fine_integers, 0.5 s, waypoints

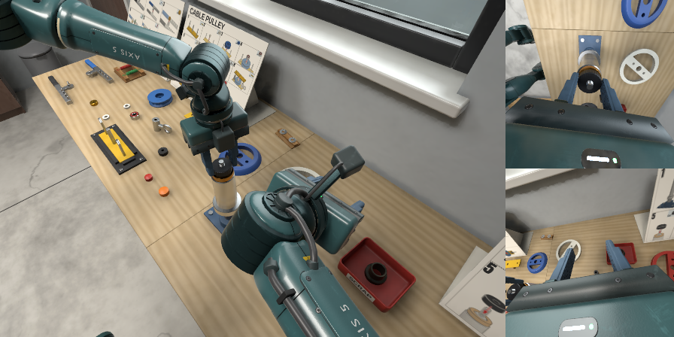R 522 -230 292, 82 -7 -57, -9 -100 -2, 58. L 510 5 220, 0 0 -100, 92 -39 0, 41. Base. Camera 242 -299 654, 51 42 -75, 61 -79 -3
52163,-23010,29210,27554,-1459,14482,5795,50974,505,21989,26158,17382,20,4119,0,0,0

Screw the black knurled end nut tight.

52154,-23017,29219,27552,-1460,14485,5795,50894,536,21972,31478,620,-107,3086,-3,3,0
